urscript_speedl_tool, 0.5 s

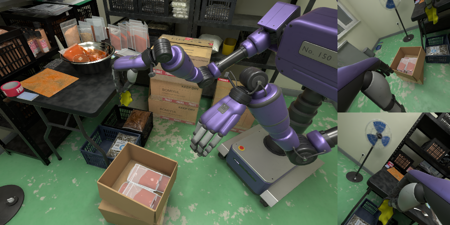R -248 590 833, -29 95 7, -93 -30 21, 0, tips 25 72 218, 39 93 221, 7 92 220, -22 88 213, -48 92 192. L 230 676 565, 10 99 6, 86 -11 50, 168, tips 26 19 216, 37 -182 218, 7 -183 219, -22 -184 213, -49 -181 180. Camera 1402, 2 68 74, 100 -3 0

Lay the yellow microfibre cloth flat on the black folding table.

speedl(in_tool([0.016, 0.102, 0.066, 0.05, -0.02, 0.08]), a=5) # right
rq_move(255) # right
set_thumb([0.000, 0.000, 0.000]) # right
set_index([0.000, 0.000, 0.000]) # right
set_middle([0.000, 0.000, 0.000]) # right
set_ring([0.000, 0.000, 0.000]) # right
set_little([0.000, 0.000, 0.000]) # right
speedl(in_tool([0.000, 0.000, 0.000, 0.00, 0.00, 0.00]), a=5) # left
rq_move(0) # left
set_thumb([0.000, 0.000, 0.000]) # left
set_index([0.000, 0.000, 0.000]) # left
set_middle([0.000, 0.000, 0.000]) # left
set_ring([0.000, 0.000, 0.000]) # left
set_little([0.000, 0.000, 0.000]) # left
